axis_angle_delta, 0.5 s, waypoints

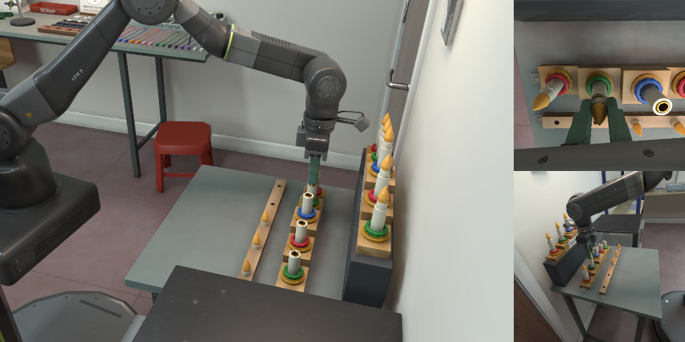R 295 -633 124, 0 0 -100, -98 -21 0, 17. Base. Camera -545 -816 680, 78 30 -54, 38 -93 4

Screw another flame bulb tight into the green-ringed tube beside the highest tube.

position: 0.1 0.0 -0.5; rotation: 0.00 -0.03 -1.00 17.0; gripper: 1.4
base: 0.0 0.0 0.0
